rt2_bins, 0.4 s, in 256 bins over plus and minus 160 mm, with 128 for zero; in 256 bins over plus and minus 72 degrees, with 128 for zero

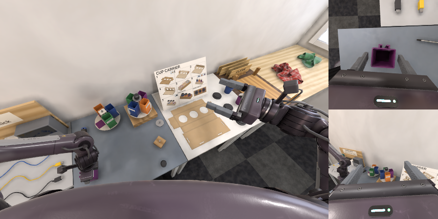R 402 -175 495, 55 83 -7, 83 -55 4, 110. L 235 394 79, -13 39 -91, 95 30 0, 78. Base. Camera 127 0 791, 58 -1 -81, -1 -100 0

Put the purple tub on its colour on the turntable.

0 128 128 128 128 128 128 0 127 129 123 128 128 128 92 128 128 128
